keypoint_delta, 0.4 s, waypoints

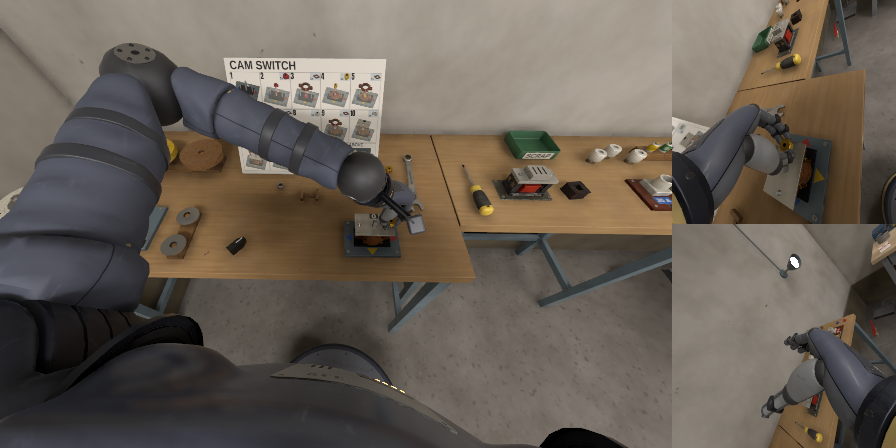R 504 67 121, -20 4 98, 98 0 20, 96, tips 15 -12 123, 21 106 124, 4 106 125, -13 107 122, -28 104 102. L 127 450 309, -1 100 0, -78 -1 -62, 13, tips 15 -33 123, 24 -61 124, 6 -61 124, -10 -43 56, -22 -42 51. Head 14 56. Camera 1395, 0 83 56, 100 0 0

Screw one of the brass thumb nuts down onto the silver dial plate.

R501500499500500500500500500 L499500501505500518494500481t502478491i498511496m499512495r500501500l500500500 E499500
